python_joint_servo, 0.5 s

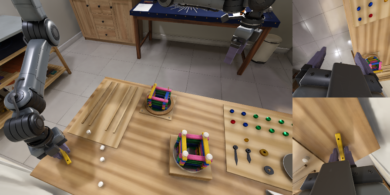R joints -3 1 38 79 -13 -76 -25, 325 -474 14, 0 0 -100, 0 -100 0, 23. L joints 29 1 1 71 3 -100 -5, 594 270 220, 0 0 -100, 0 -100 0, 94. Torso joints 633. Base. Camera 705 -351 556, -48 44 -76, 70 71 -3
right.servo_j([-0.055, 0.022, 0.660, 1.371, -0.222, -1.330, -0.443])
right.gripper.move(0.023)
left.servo_j([0.511, 0.023, 0.021, 1.237, 0.057, -1.749, -0.086])
left.gripper.move(0.094)
torso.move(0.633)
base.move(0.000, 0.000, 0.000)

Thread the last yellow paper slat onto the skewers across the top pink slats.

right.servo_j([-0.056, 0.028, 0.647, 1.368, -0.214, -1.334, -0.438])
right.gripper.move(0.010)
